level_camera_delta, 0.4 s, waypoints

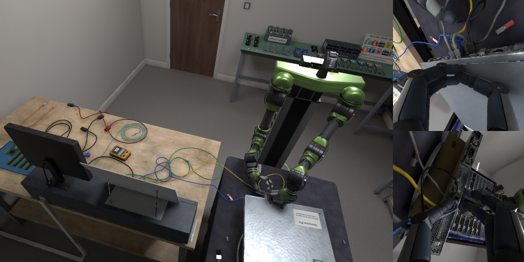R 535 1203 728, 45 -12 -89, 45 -83 34, 22, tips 0 -17 146, 12 31 147, -12 13 146. L 523 1168 631, -52 85 7, 68 47 -56, 0, tips 0 2 127, 12 -4 129, -12 -4 130. Base. Camera 2107, 6 70 71, 100 -8 0

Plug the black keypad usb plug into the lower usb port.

R496500512500500500499t500500500i500500500m500500499 L500500500500500500500t500502501i500500502m500500500 B500500500
